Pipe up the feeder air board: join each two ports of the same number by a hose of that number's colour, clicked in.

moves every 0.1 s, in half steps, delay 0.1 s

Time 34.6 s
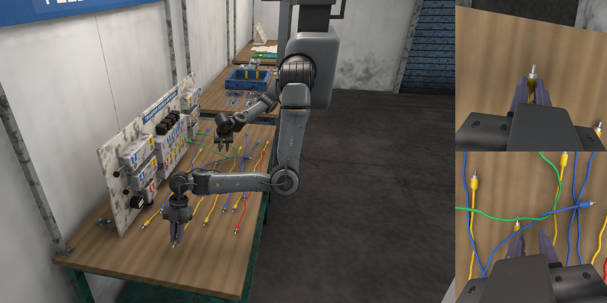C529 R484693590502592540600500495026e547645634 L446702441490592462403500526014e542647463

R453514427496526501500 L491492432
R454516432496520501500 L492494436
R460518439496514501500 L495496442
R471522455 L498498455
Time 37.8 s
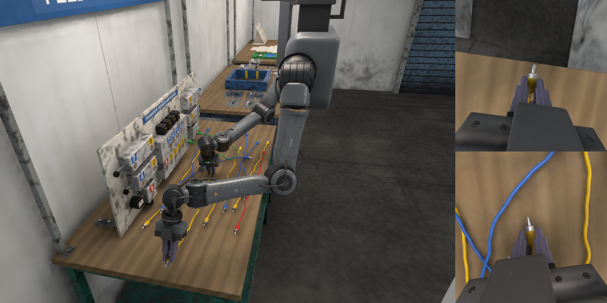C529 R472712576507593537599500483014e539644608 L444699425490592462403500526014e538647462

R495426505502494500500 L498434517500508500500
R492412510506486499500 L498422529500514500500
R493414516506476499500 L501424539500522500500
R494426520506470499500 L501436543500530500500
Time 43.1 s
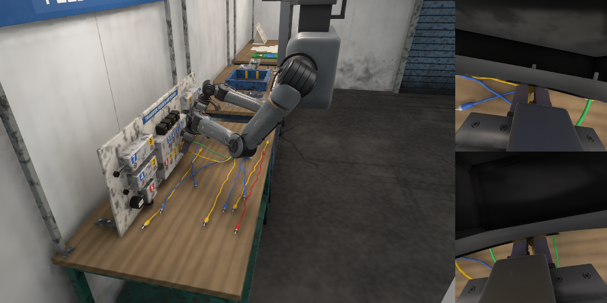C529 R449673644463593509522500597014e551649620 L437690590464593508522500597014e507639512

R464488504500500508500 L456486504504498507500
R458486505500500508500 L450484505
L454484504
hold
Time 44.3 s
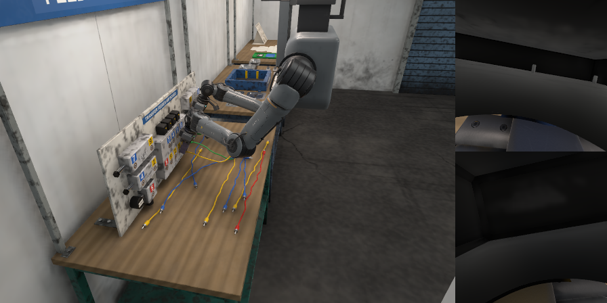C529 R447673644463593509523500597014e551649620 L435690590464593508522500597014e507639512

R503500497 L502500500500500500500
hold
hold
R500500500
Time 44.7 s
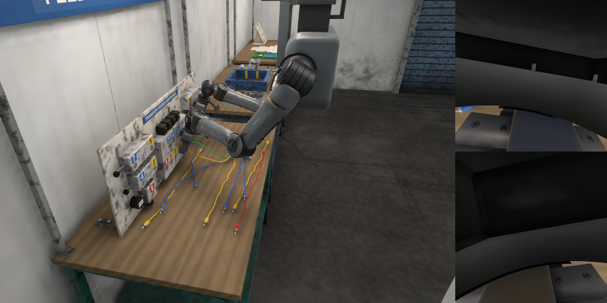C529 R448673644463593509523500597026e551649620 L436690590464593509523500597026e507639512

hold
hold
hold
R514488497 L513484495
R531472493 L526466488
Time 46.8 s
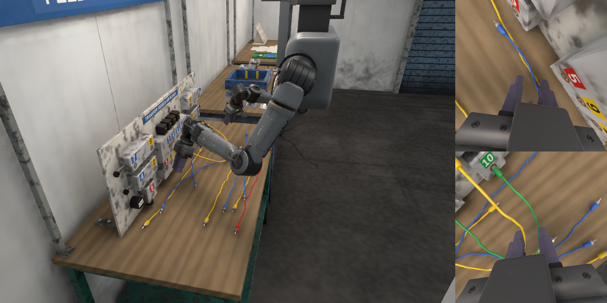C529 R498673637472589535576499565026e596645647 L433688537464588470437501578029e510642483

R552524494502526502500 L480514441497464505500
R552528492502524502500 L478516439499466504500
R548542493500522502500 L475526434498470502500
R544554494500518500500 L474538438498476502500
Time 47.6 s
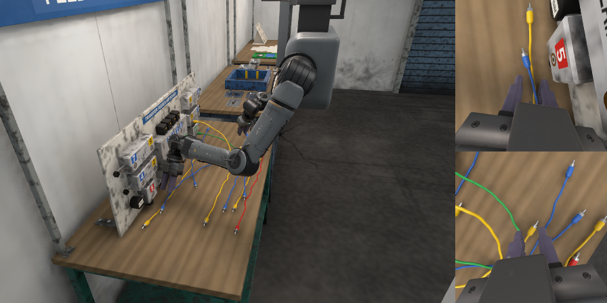C529 R513689635478588542589500546026e597634665 L425700517473587458416500554029e507641481

hold
hold
L498506498498504502504
L497514497495508505500
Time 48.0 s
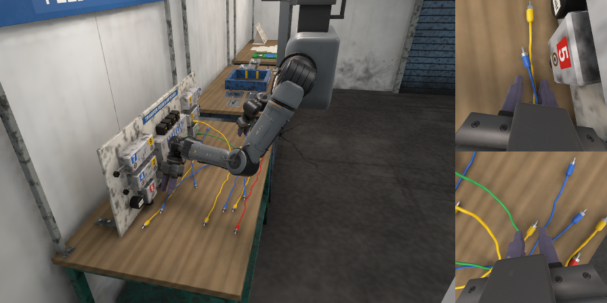C529 R513689635479588542589500546026e598635665 L425700517473586458416500554029e507641481

L495518495491514506500
L493516497488518509500
L492516500488520511500
L492520500488520511500
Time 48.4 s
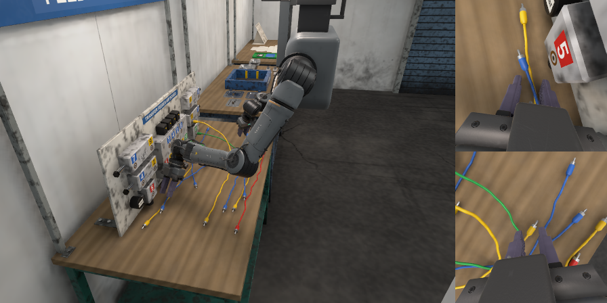C529 R513689635479588542589500546026e598635665 L423704516461580455424499565033e505638477

L494524499491514506500e482484492
L494526499495508503500e486490501
L494520501
L500516502
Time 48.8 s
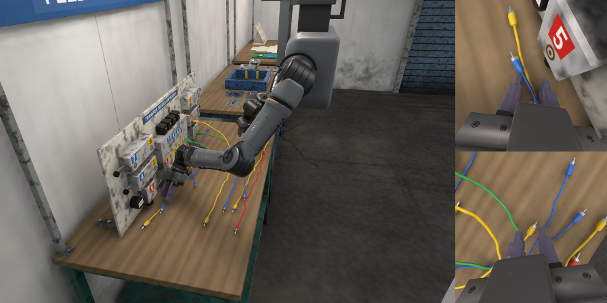C529 R513689635479588542589500546026e597634665 L422709516455577454429500570033e502636477

L500510500
hold
hold
L500498502500500500474
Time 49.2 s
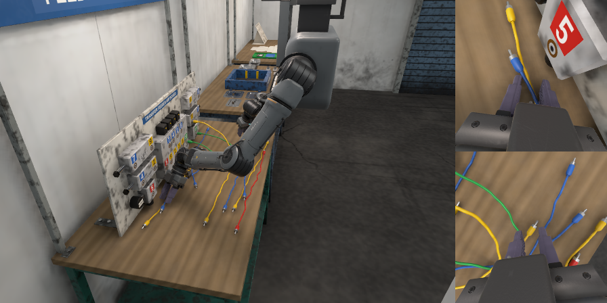C529 R513689635479588542589500546026e597634665 L422711516455577454429500570033e502636477

hold
hold
hold
hold
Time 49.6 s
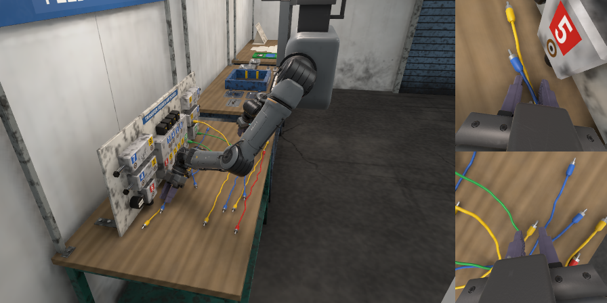C529 R513689635479588542589500546026e597634665 L422711516455577454429500570009e502636477

hold
hold
hold
hold
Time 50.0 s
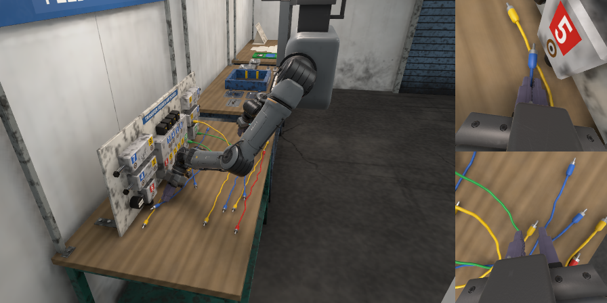C529 R513689635479588542589500546026e597634665 L422711516455577454429500570005e502636477

L502482500
L510466498502500500500
L525460494508498492500
L545464490515494484500
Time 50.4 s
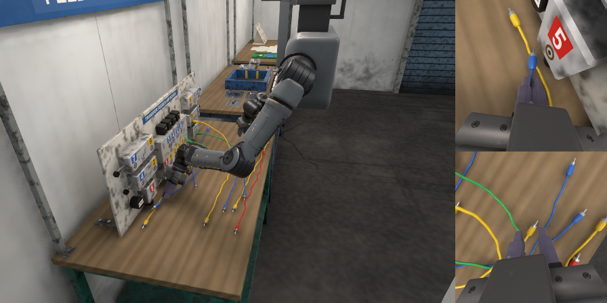C529 R513689635479588542589500546026e598634665 L425705516457579456428500570005e505637473

L557482487522492481500
L560508486524492478500
L555534488520494481500
L541548493515494486500
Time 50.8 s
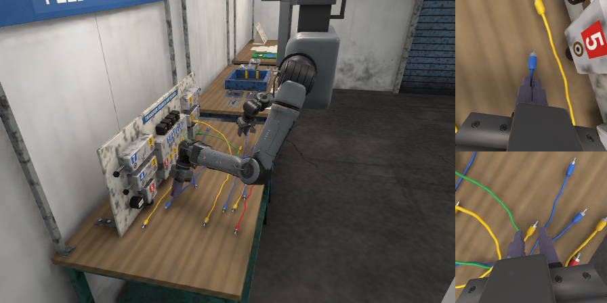C529 R513689635479588542589500546026e598635664 L437705513472591469425500566005e521646473

L521546495508496492500
L508536498502500498523
L500518500
L500506500500500500500
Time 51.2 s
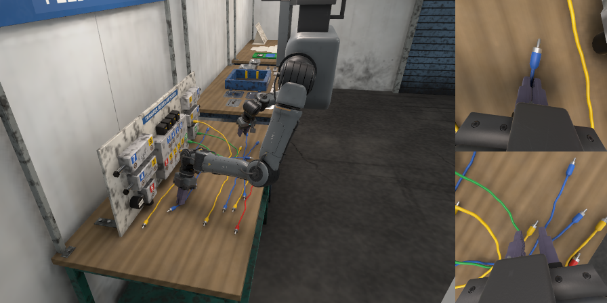C529 R513689635479588542589500546026e597634665 L440713512475593471424500565006e525647474

hold
hold
hold
L500498498
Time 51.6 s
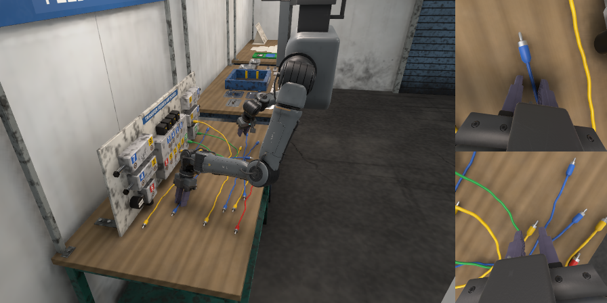C529 R513689635479588542589500546026e597634665 L440713512476593472424500565028e525647474

L492500492
L485500481
L478500474
L475500471
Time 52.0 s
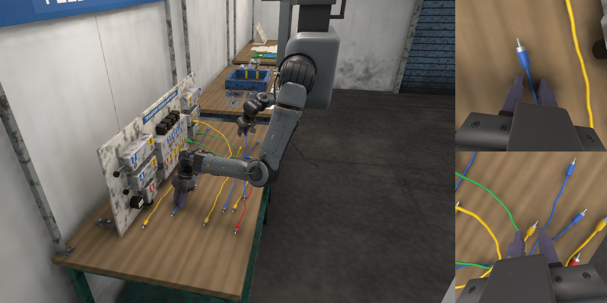C529 R513689635479588542589500546026e597634665 L437713509476593472424500565028e524647474

L478500474
L485500481
L493502489
hold
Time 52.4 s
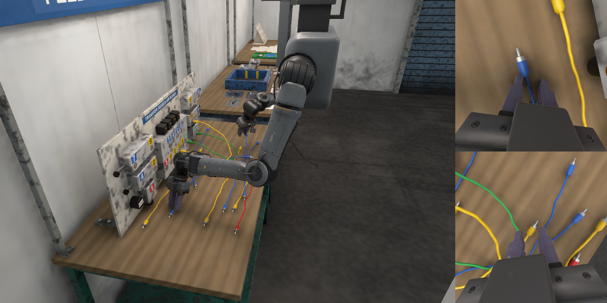C529 R513689635479588542589500546026e598634665 L433713505476593472424500565028e523647474

hold
hold
L502502498500500500497
hold
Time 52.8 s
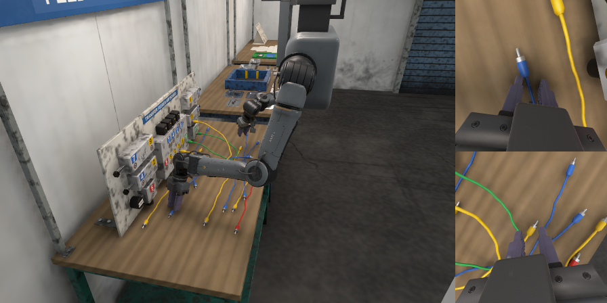C529 R513689635479588542589500546026e597634665 L433713505475593471424500565028e523647474

hold
hold
L500498500
L500494500
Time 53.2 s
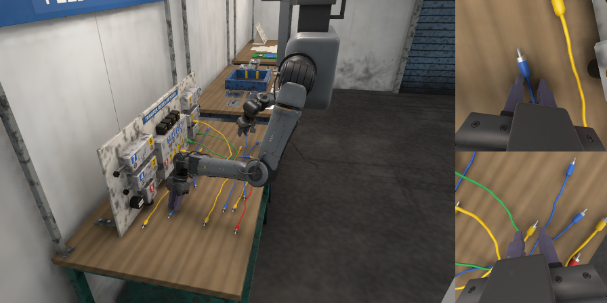C529 R513689635479588542589500546026e597634665 L433713505476593471424500565025e523647474

L500484500
L500470502
L500462500
L498464500
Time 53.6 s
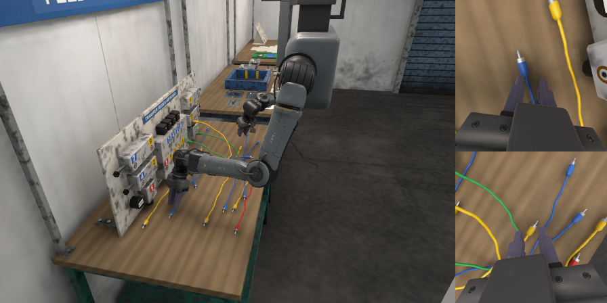C529 R513689635479588542589500546026e598634665 L434706505476593472424500565025e524647473

L498474500
L500482500
L500490500
hold
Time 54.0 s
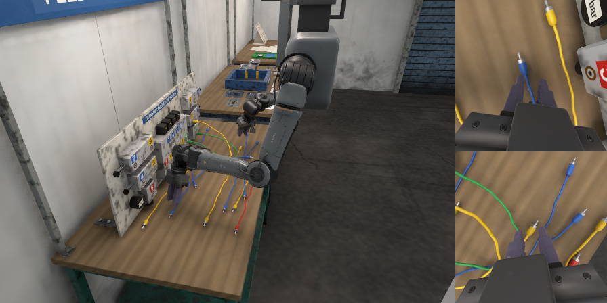C529 R513689635479588542589500546026e598634665 L433703505476593472424500565025e524647474

hold
hold
L498504492500494500500
L498508484500486500500
L498508484500478500500
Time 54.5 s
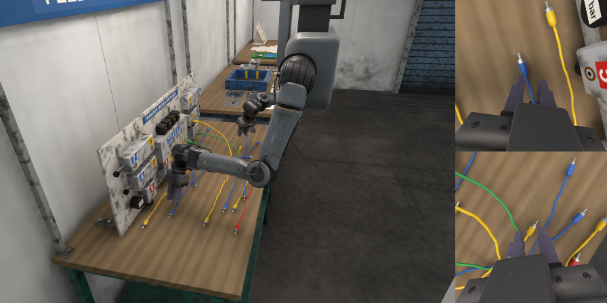C529 R513689635479588542589500546026e597634665 L433703504477593471422500562025e524647474

L499508486500472500500
L499510486500470500500
L498514484500468500500
L501514485500466500500
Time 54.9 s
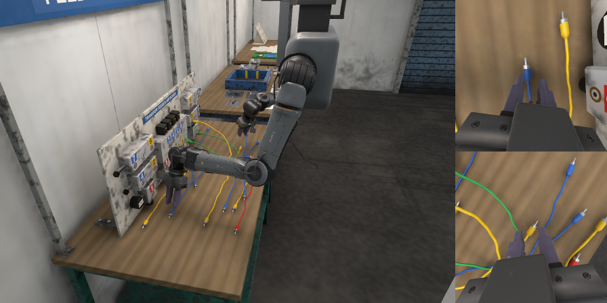C529 R513689635479588542589500546026e597634665 L433706500484593466409500542025e521646476

L502516489500468500500
L500524492500476500500
L499530494500486500500
L499526496500494500500
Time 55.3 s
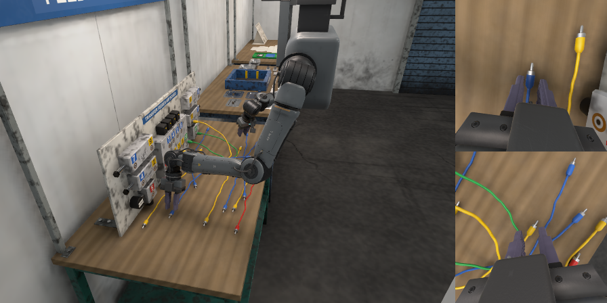C529 R513689635479588542589500546026e597634665 L433711498491593464403500524025e518646479

L502520498
hold
L500504500
L500500500500500500475
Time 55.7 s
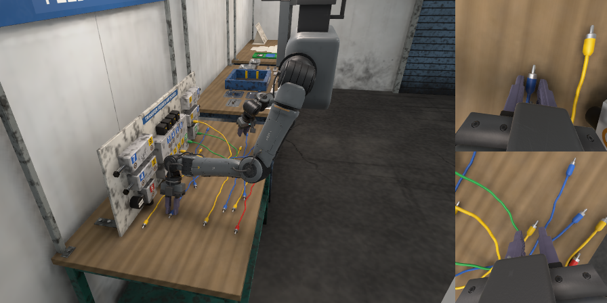C529 R513689635479588542589500546026e597634665 L433713497491593464403500523025e518646479

hold
hold
hold
hold
hold
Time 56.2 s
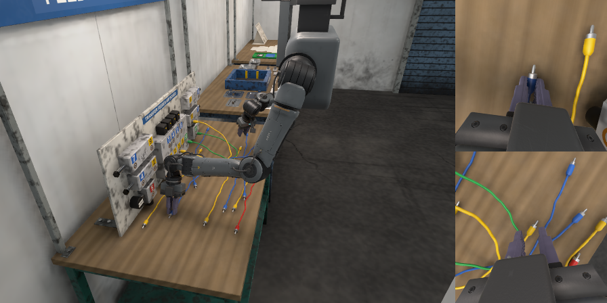C529 R513689635479588542589500546026e597634665 L433713497491593464403500523014e518646479

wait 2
R490502482500502500507 L501490485
R481502461500504500500 L503478467
R472502439498506500500 L501472440
R467504427498512500500 L501472424
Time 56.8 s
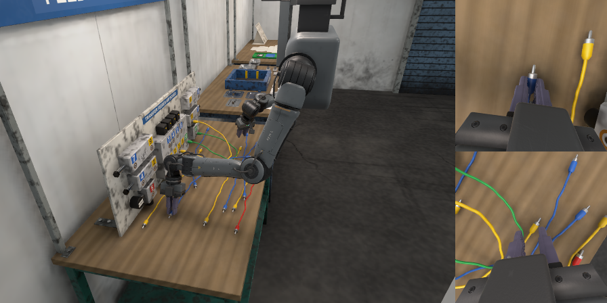C529 R509689627480589542590500543032e591639660 L433710491491593464403500523014e521646476

R466504422498518498500e439546432 L501476416498504500500
R463504420496522499500 L501478412498506500500
R465506418494524499500 L500482410498508500500
R463506420496524499500 L500486410498508500500
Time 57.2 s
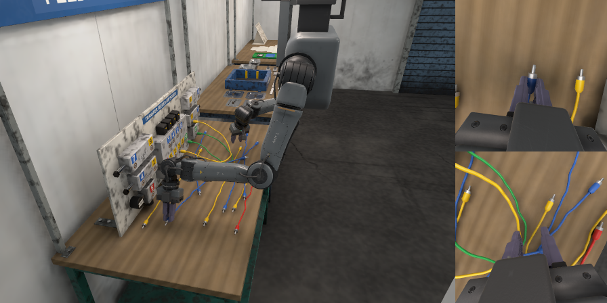C529 R503690612486590542595501531033e577648645 L434705474490593464404500526014e526646468

R463506420496524499500 L501488412498508500500
R465506420496524499500 L502488411498508500500
R465508420496524499500 L502490411500508500500
R465510418494524499500 L502492409500506500500
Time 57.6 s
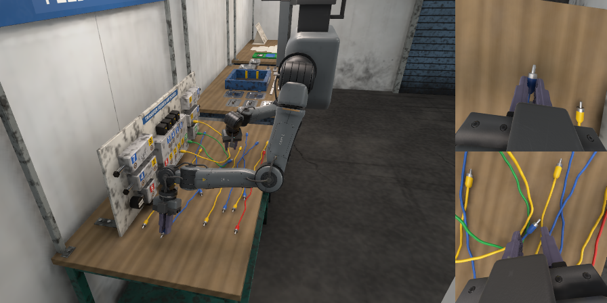C529 R495691594495591541599500512033e563651630 L434702454487592463405500532014e531646464

R463512418494524499500 L504494409498506500500e510494479
R463514420496524501500 L506492410498506500500e507492476
R466516424496518501500 L507494414
R468520431496512501500 L507496423500502500500
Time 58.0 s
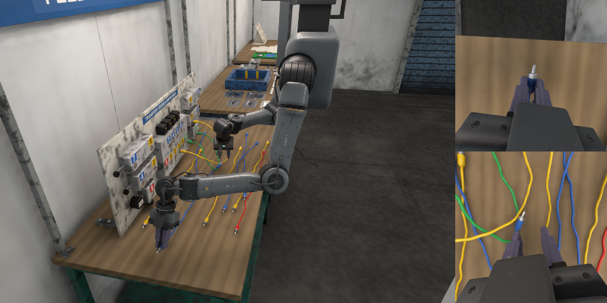C529 R487694577502592539600500494033e551649615 L435701435486592464407500537014e532645460

R477522452498506500500 L507498439
R487522470500502500500 L504498456
R495514487 L503498479
L501500496
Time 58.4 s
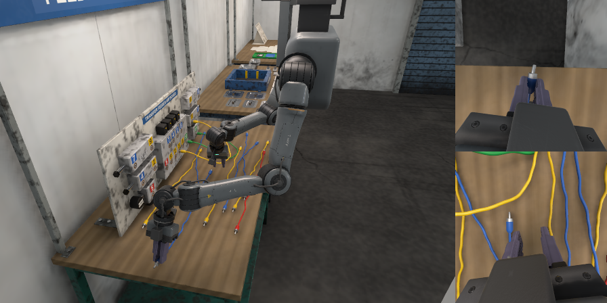C529 R482699567504593538599500490033e546647608 L436700422486592464407500537014e532644459

hold
hold
hold
hold
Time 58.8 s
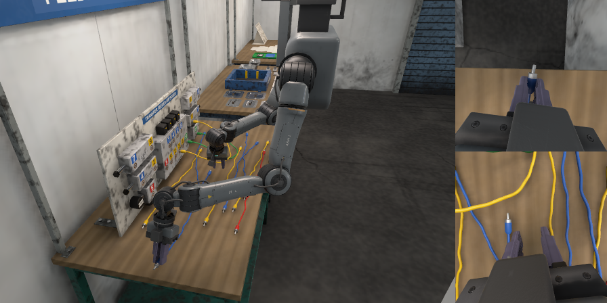C529 R482699567504593538600500490033e546647608 L436700422486592464407500537014e532644459

hold
hold
hold
hold
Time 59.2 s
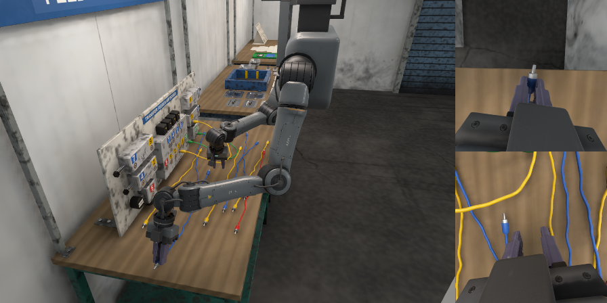C529 R482699567504593538600500490033e546647608 L436700422486592464407500537014e532644459

hold
hold
hold
hold
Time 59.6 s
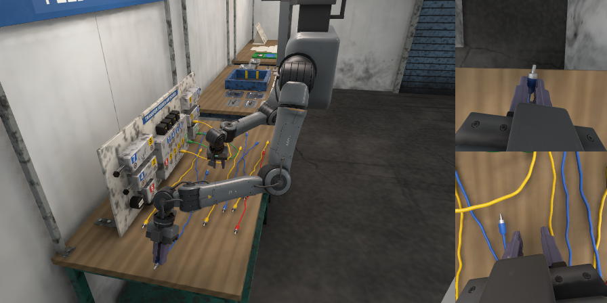C529 R482699567504593538600500490033e546647608 L436700422486592464407500537014e532644459

hold
hold
hold
hold
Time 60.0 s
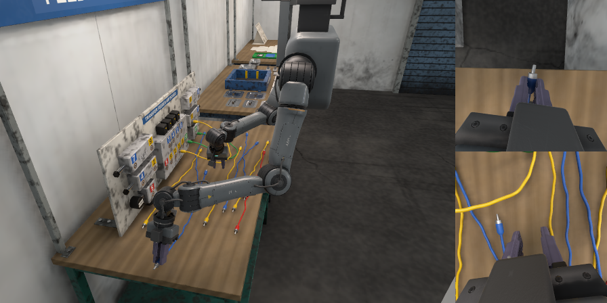C529 R482699567504593538600500490033e546647608 L436700422486592464407500537014e532644459

hold
hold
hold
hold
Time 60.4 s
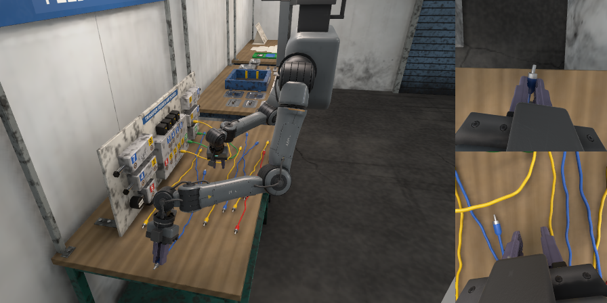C529 R482699567504593538600500490033e546647608 L436700422486592464407500537014e532644459

hold
hold
hold
hold
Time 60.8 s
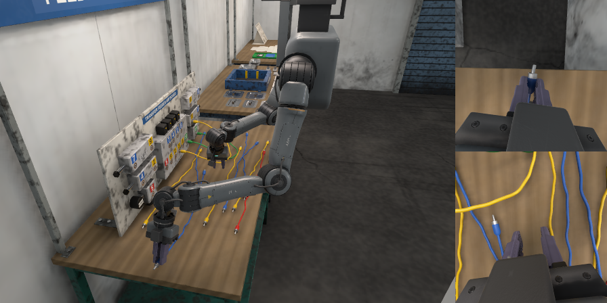C529 R482699567504593538600500490033e546647608 L436700422486592464407500537014e532644459

hold
hold
hold
hold
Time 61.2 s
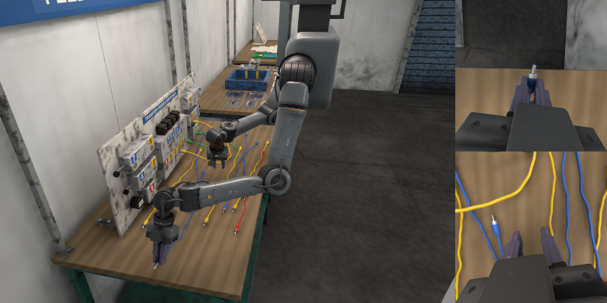C529 R482699567504593538600500490033e546647608 L436700422486592464407500537014e532644459

hold
hold
hold
hold
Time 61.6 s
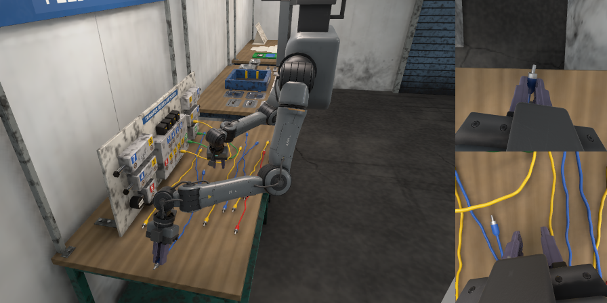C529 R482699567504593538600500490033e546647608 L436700422486592464407500537014e532644459

hold
hold
hold
hold
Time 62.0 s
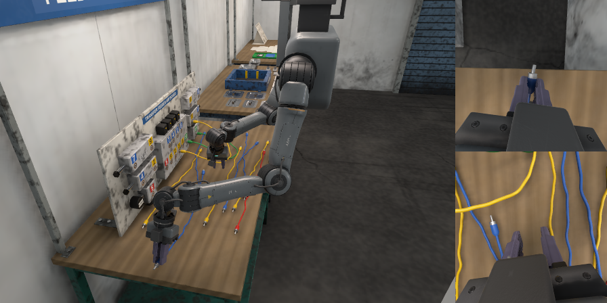C529 R482699567504593538600500490033e546647608 L436700422486592464407500537014e532644459

hold
hold
hold
hold
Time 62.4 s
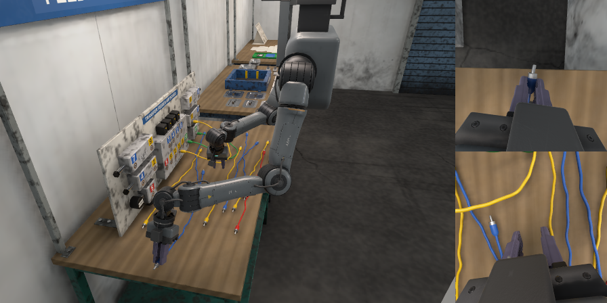C529 R482699567504593538600500490033e546647608 L436700422486592464407500537014e532644459

hold
hold
hold
hold
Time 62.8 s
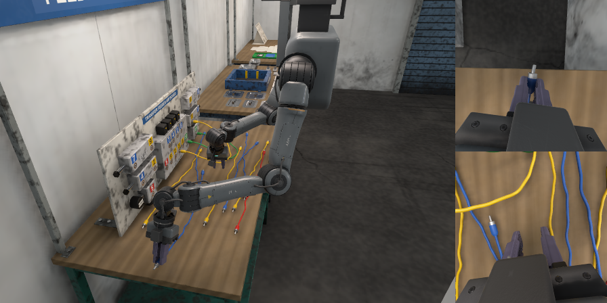C529 R482699567504593538600500490033e546647608 L436700422486592464407500537014e532644459

hold
hold
hold
hold
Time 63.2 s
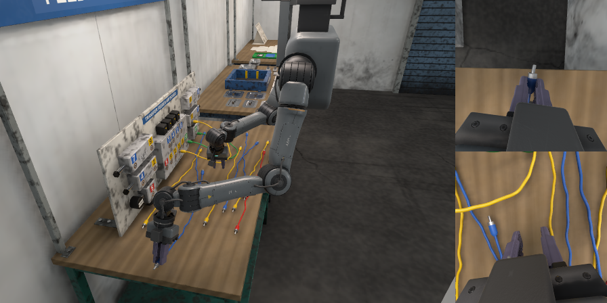C529 R482699567504593538600500490033e546647608 L436700422486592464407500537014e532644459

hold
hold
hold
hold
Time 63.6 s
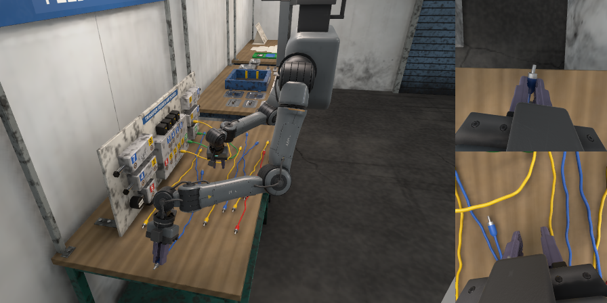C529 R482699567504593538600500490033e546647608 L436700422486592464407500537014e532644459

hold
hold
hold
hold
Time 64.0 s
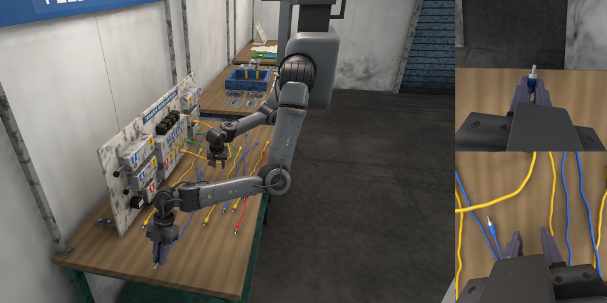C529 R482699567504593538600500490033e546647608 L436700422486592464407500537014e532644459

hold
hold
hold
hold
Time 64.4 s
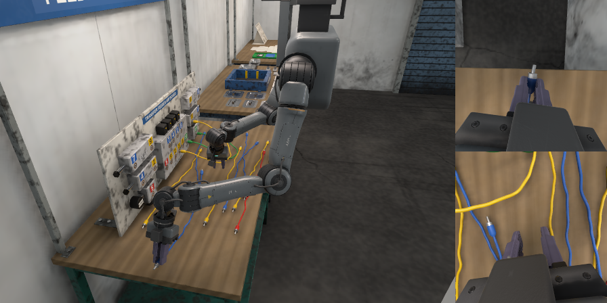C529 R482699567504593538600500490033e546647608 L436700422486592464407500537014e532644459

hold
hold
hold
hold
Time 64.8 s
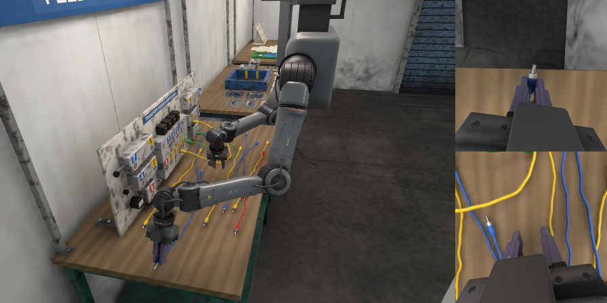C529 R482699567504593538600500490033e546647608 L436700422486592464407500537014e532644459

hold
hold
hold
hold
